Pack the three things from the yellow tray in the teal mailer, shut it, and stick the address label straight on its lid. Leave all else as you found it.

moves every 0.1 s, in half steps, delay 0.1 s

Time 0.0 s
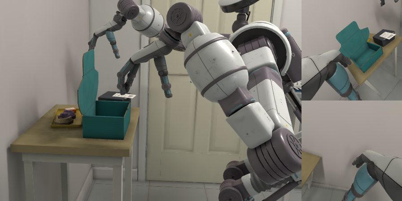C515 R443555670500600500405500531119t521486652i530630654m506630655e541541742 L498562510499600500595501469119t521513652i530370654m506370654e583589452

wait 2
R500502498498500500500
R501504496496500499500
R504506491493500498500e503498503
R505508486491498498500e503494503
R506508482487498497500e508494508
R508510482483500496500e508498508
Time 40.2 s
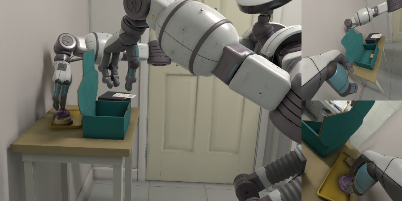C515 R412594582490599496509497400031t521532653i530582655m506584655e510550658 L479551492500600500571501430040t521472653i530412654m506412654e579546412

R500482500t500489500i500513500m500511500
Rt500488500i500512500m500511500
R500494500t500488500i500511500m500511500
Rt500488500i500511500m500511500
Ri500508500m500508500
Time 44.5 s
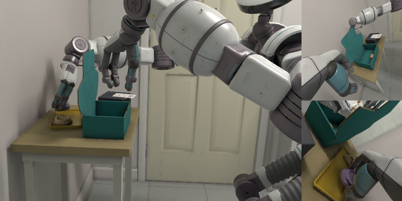C515 R410594583461592489518496402056t522520653i530600654m506593654e516557672 L479551492500600500571500430040t521472653i530412654m506412654e579546412

R520488530e514494538
R542474560e532492577
R557462587e543492596
R564460589498498500500e552494598
R566458589e555492595
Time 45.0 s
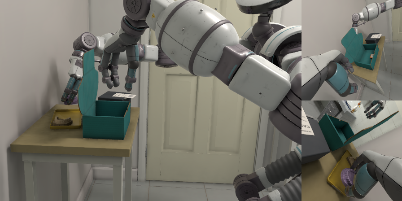C515 R418589595461591489518496402056t522520653i530600654m506593654e521556684 L479551492499600500571501429040t521472653i530412654m506412654e579547412

R570460583498498499500e558492591
R575458578e561488588
R584458570e564488583
R591460549497500497500e562490573
R595462524e554488561
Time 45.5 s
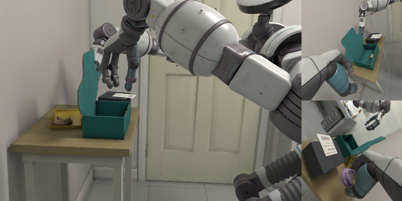C515 R440578615460591487518494402056t522520653i530600654m506593654e540553711 L479551492499600500571501429040t521472653i530412654m506412654e579546412

R596470486e542488545
R594474454500500498500e525488527
R585482427500502498500e506490507
R571488414e490488492
R555494400500504500500
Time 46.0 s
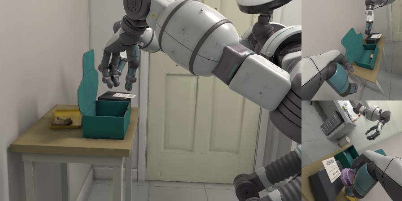C515 R462572603461591488517494402056t522520653i530600654m506593654e545550717 L479551492500600500571501430040t521472653i530412654m506412654e579546412

R542500395502504500500
R526504388501506498500e447492445
R507508387500506498500e442492434
R486514388500506500500e437494423
R469520392500504502500e437500415
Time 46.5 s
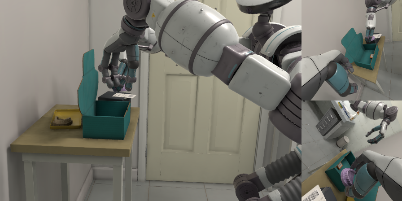C515 R467573574461592491511495401056t522520653i530600654m506593654e531548702 L479550492500600500571500430040t521472653i530412654m506412654e579546412

R452528401500504500500e440504410
R443530411
R446538433
R460546454
R476562479
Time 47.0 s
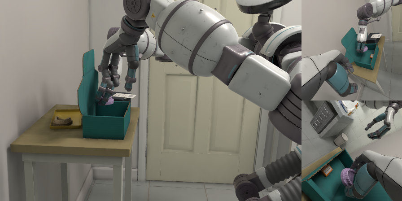C515 R456581555462592492510496401056t522520653i530600654m506593654e520550685 L479551492500600500571500430040t521472653i530412654m506412654e579546412

R490578494e503538495
R499580502
R500568502
R500550502
R500534500t501509499i499490499
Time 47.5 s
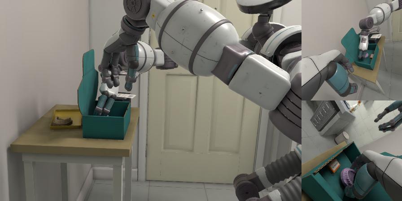C515 R454600553461592492510496401056t522520653i530600654m506593654e521560682 L479551492500600500571500430040t521472653i530412654m506412654e579546412

R500516500t500503500i500497500
Rt500499500i500501500
Rm500501500
Rt500499500i500501500m500502500
Ri500501500
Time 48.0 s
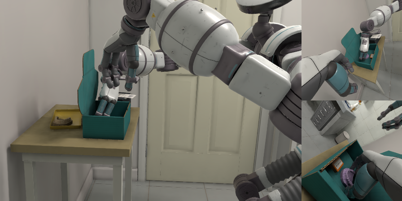C515 R454602553461592492510495401060t522518653i530602655m506595654e521562682 L479551492500600500571501430040t521472653i530412654m506412654e579546412

Rt500497500i500503500m500504500
Rt500494500i500505500m500508500
Ri500504500
Ri500501500m500505501
Ri500499500
Ri500498500
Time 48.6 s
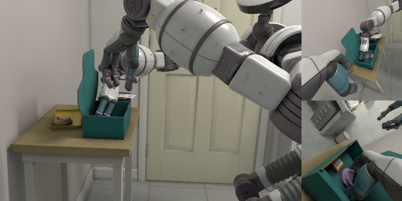C515 R454602553461592492510496401072t521513653i530606655m506603654e521562682 L479551492500600500571500430040t521472653i530412654m506412654e579546412

Ri500498500
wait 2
R500456500m500501500
R500414500e492452500
R502398501e493444504
R506416509499502496500e498458509
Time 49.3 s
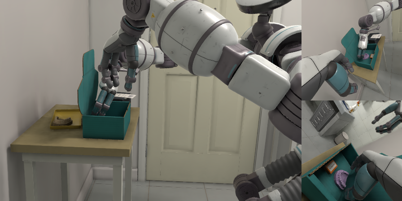C515 R454591553461592492510495401072t521512653i530604655m506604655e520557682 L479551492500600500571500429040t521472653i530412654m506412654e579546412

R519430528494506491500e509470527
R531434550490510486500
R544436567487512483500
R546434575487512481500
R543438580487510481500e547486573
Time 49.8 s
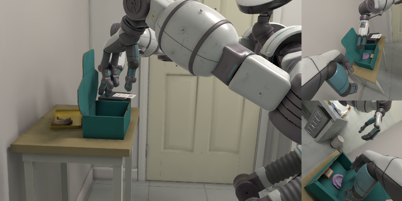C515 R463571566471595487500486401072t522512653i530604655m506604655e526549695 L479551492499600500571501429040t521472653i530412654m506412654e579546412

R534440584489510482500
R520438586489510482500
R504440588489508482500
R477448582492508484500
R451456574494506485500e509488512
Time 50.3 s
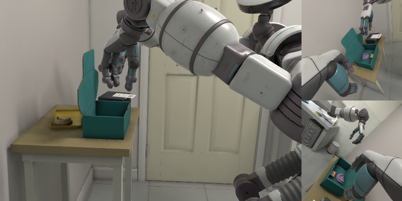C515 R468556585482596479491478403072t522512653i530604655m506604655e536547708 L479551492499600500571501430040t521472653i530412654m506412654e579546412

R421468557495506487500e492486492
R403482539497504488500e474490469
R394500514498502490500e455496445
R393518492500502492500e448500431
R400534470500502494500e446500423
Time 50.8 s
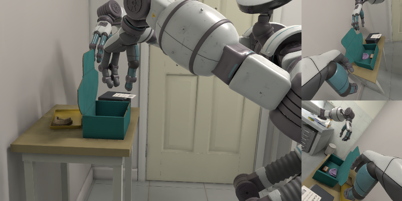C515 R447551596492597475485474405072t521512653i530604655m506604655e532545704 L479551492499600500571500430040t521472653i530412654m506412654e579546412

R412546452503500495500
R429558438503498497500
R440564426505498497500
R451570421506496499500
R459570420506494500500e466516414
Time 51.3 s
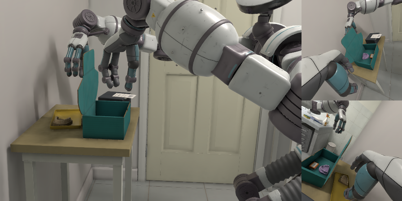C515 R426566580498597478486478404072t521512653i530604655m506604655e517548677 L479551492500600500571500430040t521472653i530412654m506412654e579546412

R467574418506494500500e470514415
R473574418509494502500e472512414
R478578421509492502500e479518415
R482578428509492502500e484520419
R487574450507494502500e489522441
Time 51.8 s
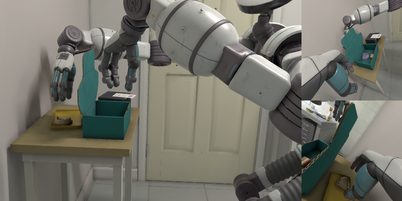C515 R419585561500599484492484402072t521512653i530604655m506604655e510552654 L479551492500600500571500430040t521472653i530412654m506412654e579546412

R495566470504496501500e495522464
R498542490
hold
R500500500
hold
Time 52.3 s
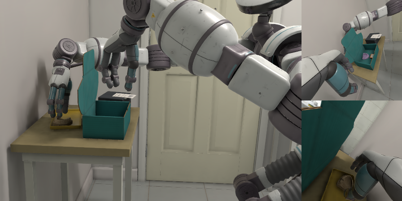C515 R418594557500599486494486401072t522512653i530604655m506604655e509555650 L479551492500600500571500429040t521472653i530412654m506412654e579547412

hold
hold
R502512500
R504524501500502500500
R504530501500504500500
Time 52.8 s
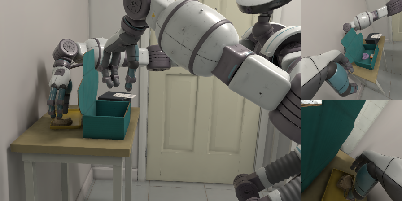C515 R418596557500599486494486401072t522512653i530604655m506604655e509555650 L479551492500600500571501430040t521472653i530412654m506412654e579547412

R502528501
R502516510500502500500
R503506522
R503500530
R503500530
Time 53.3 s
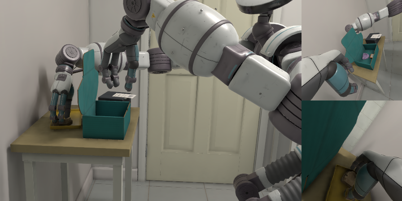C515 R419600560499599486492486401072t522512653i530604655m506604655e511559654 L479551492500600500571501429040t521472653i530412654m506412654e579547412

R501500529
R501500527
R502500518e504496517
R501498506502500500500
R500494490514500499500
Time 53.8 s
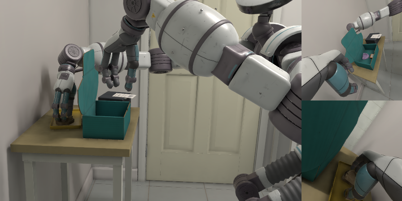C515 R420600566499599486492486401072t522512653i530604655m506605655e512560659 L479551492500600500571501430040t521472653i530412654m506412654e579547412

R498492476524500498500
R499490478520500499500
hold
hold
R499500502
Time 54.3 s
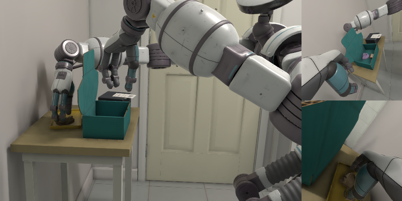C515 R420599563501600499492499400072t522512653i530604655m506605655e510553652 L479551492500600500571501430040t521472653i530412654m506412654e579547412

R500502498t500499500
R500514490501500496500
R497526486500500494500t500502500i500498500m500498500
R498524490t500502500i500499500m500499500
Rt500507500i500496500m500498500
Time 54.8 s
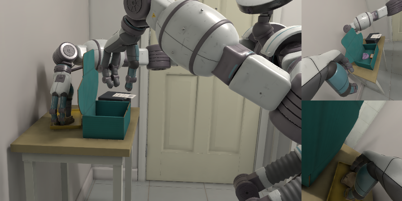C515 R419603561504600498492499400070t522513653i530603655m506603655e509555648 L479551492500600500571500430040t521472653i530412654m506412654e579547412

Rt500502500i500498500m500498500
R500500500t500505500i500496500
Rt500499500i499500500
Rt500501500i500499500m500498500
Rt500503500i500496500m500495500
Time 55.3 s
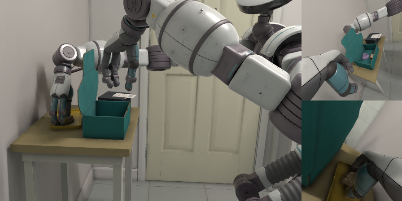C515 R419603561503600498492499400064t522516653i530600655m506601655e509555648 L479551492500600500571500430040t521472653i530412654m506412654e579547412

Rt500504500i500495500m500495500
Rt500504500i500495500m500495500
Rt500504500i500495500m500495500
Ri500495500m500495500
Rt500499500i500499500m500495500
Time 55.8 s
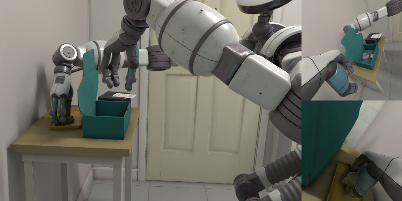C515 R419603561503600499492499400053t522520653i530594655m506593655e509555648 L479551492500600500571500430040t521472653i530412654m506412654e579547412

Rt499500500m500499500
Rt500506499i500496499m500499499
Rt500513499i500493499m500498499
Rt501516498i500491499m500496499
hold
Rt501515498i500490499m500494499
hold
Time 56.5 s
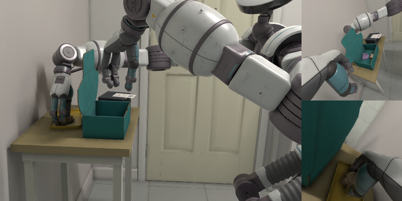C515 R419603561503600498492499400050t521521653i530592655m506592655e509555648 L479551492500600500571500430040t521472653i530412654m506412654e579547412

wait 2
R500496500
R500490500
R498482500
R498478500
R500470500e496478499
R502466500
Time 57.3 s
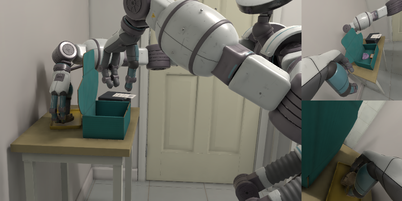C515 R419600561503600498491499400050t521521653i530592655m505592655e509554648 L479551492500600500571500430040t521472653i530412654m506412654e579547412

R500476500
R500492500501500498500
hold
R500500500500500500500
hold
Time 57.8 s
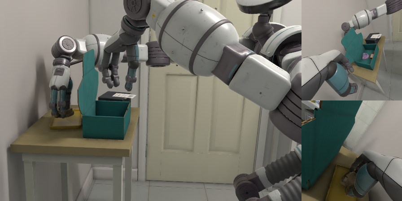C515 R419595561504600499492499400050t521521653i530592655m505592655e509550648 L479551492500600500571500430040t521472653i530412654m506412654e579546412

hold
R513484534499504502500
R523472568498510507500
R533462597496514509500e534496636
R536460602494514508500e541494632
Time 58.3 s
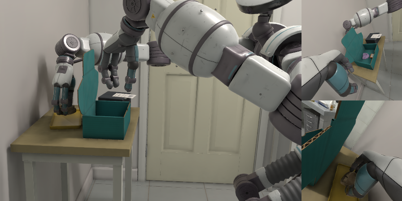C515 R421593567501600498488499401050t521521653i530592655m505592655e511551658 L479551492500600501571501430040t521472653i530412654m506412654e579546412

R538458602494514508500e549492628
R539460597496514507500e552494617
R543458596495516505500e559492613
R545456596495516505500e561490604
R552456592497516505500e564486597
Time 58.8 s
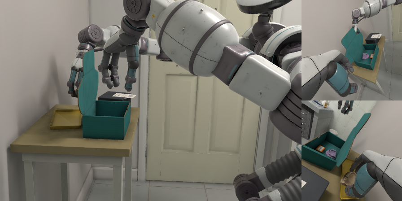C515 R432581595492600494474492404050t521521653i530592655m505592655e527548696 L479551492500600500571501430040t521472653i530412654m506412654e579546412

R558454584497516505500e569484594
R567454570497516503500e571482587
R575456551499514502500e566480574
R585460518498514500500e556480558
R590466488498516500500e544480543
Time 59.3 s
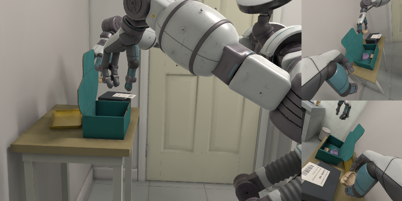C515 R449569613486599494461489409050t521521653i530592655m505592655e545544717 L479551492499600500571501429040t521472653i530412654m506412654e579547412

R588474455498518499500t502515498i499490498e527478524
R585480435500518498500
R574488417499518496500
R563494408499518496500
R551500400499518496500e457480461
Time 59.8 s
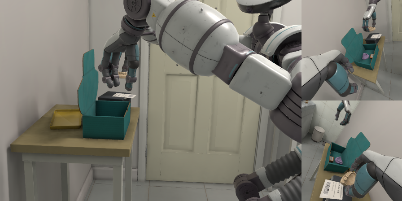C515 R470564599486599495446488416050t522521653i530592655m505592655e545539718 L479551492500600500571500430040t521472653i530412654m506412654e579546412

R543506399499520494500
R529510394499520494500
R516516391499520494500
R499522389499520494500e430494408
R485528392498522492500e431496400
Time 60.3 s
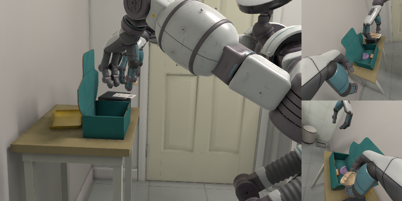C515 R478567571491599496432491427050t522521653i530592655m505592655e529536699 L479551492500600500571500430040t521472653i530412654m506412654e579546412

R470532398500522492500e437500396
R461536403500522492500e443506395
R454540408498522492500e452510399
R452548415498522492500e459518403
R457550435499520494500
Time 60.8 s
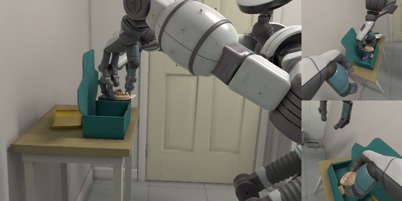C515 R470576546499600497418497442050t522521653i530592655m505592655e515537673 L479551492500600500571500430040t521472653i530412654m506412654e579546412

R466556457499514496500
R481566482500508500500
R493578496e499542496
R500580502e503540505
R499566502e503534505
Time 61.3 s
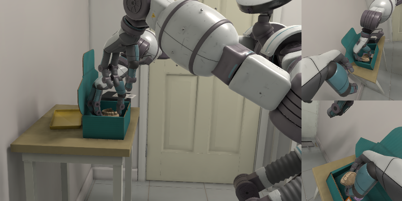C515 R464591538501600497413500450050t522521653i530592655m505592655e512545665 L479551492500600500571500430040t521472653i530412654m506412654e579546412

R500548502
R500534502t500511498i500493498m501497499
R500516500t500504500i500497500m500499500
Rt500499500i500501500m500501500
R500500500
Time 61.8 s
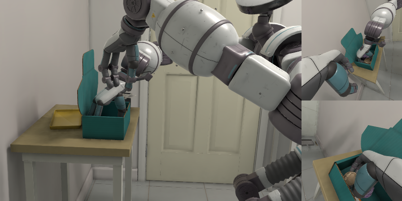C515 R464603538500600497413499450052t522520653i530593655m506592655e513551666 L479551492500600500571500430040t521472653i530412654m506412654e579547412

Ri500501500m500501500
Rt500499500i500501500m500501500
Rt500497500i500503500m500503500
Rt500495500i500505500m500504500
Ri500505500
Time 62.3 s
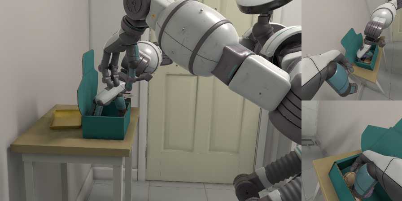C515 R464603538501600497413499450058t522517653i530596655m505596655e513551666 L479551492500600500571500430040t521472653i530412654m506412654e579547412

Ri500504500
Rt501498500
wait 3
R500452500i500502500m500503500 L494498508499512502500
R500408500t499502500i500499500m500498500e496448499 L487496514498526507500
R502398500500494502500t499506500i500494500m500495500e499438502 L484496518496532509500
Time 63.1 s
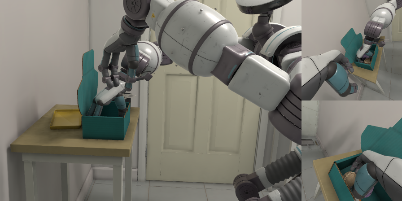C515 R464600538501600497413499450063t523514654i530599655m506597655e513550666 L479551492499600500569501428040t521472653i530412654m506412654e578547413

R505424503503486505500t499510500i500490500 L484496518496532509500
R509446510504476509500t499511500i500495500m500494500 L484496518496532507500
R513462517505468511500t500504500i500495500m500495500 L482498517498532507500
R514468523505462513500t500504500i500496500 L482496517498532507500
R517468525505462513500t500502499 L482498517496532507500
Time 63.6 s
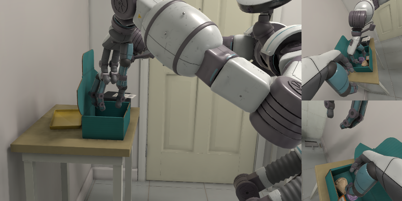C515 R466580540493600500425495434044t521525654i529591655m506589655e514539671 L473549497490600498543503410040t521472653i530412654m506412654e567550418

R515470527505462513500t500509498i500494499m500497499e515484542 L482498519496532509500
R513472528505462513500t500500499i500499500m500500499e517484541 L482498517496532509500e464508519
R509472529505462513500t500499500i500501500m500501500e518484541 L482500517498532507500
R507466529505462513500t500497501e517488535 L481498515496532507500
R505470530505462511500e517490535 L482500517496532507500
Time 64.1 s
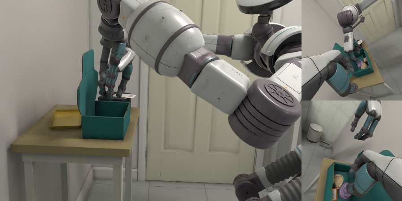C515 R469573547482598501450491414038t521528652i529587654m506588654e517535680 L469549501483599499517502402040t521472653i530412654m506412654e560552422

R503472530504464509500e517492533 L482500519496532507500
R498468532507464511500e516490529 L480498517498530509500
R498468532507462511500 L480502519498532507500
R494466533507462511500 L480500517496532507500
R492468535506462509500 L478500520496532507500
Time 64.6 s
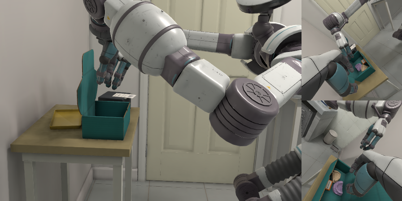C515 R469564555471596498482492402040t521527653i529588655m506589654e521533687 L464549506476597502488499401040t521472653i530412654m506412654e550553429

R488468536508462508500 L476500520496532509500
R486468536508460508500 L476500518496532507500
R481466538508460508500 L476500518496530507500
R477470539510462506500 L476502520496530507500
R472472538512462505500 L477504522496532507500
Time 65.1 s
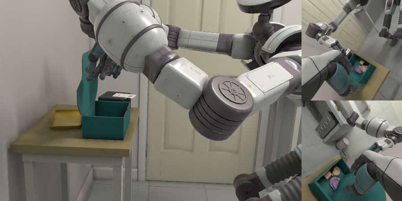C515 R465555565464593491521499402040t521527653i529588655m506589654e523534690 L457548512470595507458494409040t521472653i530412654m506412654e538554439

R469474539512462505500e492488485 L474502521496532507500
R462480538512462505500e489486480 L474502521496532509500e467488533
R458484539512462505500 L474504521496532509500e473478525
R454494538512462505500 L474506521496530507500e478466520
R453504534514464505500 L476510520498530507500e480470519
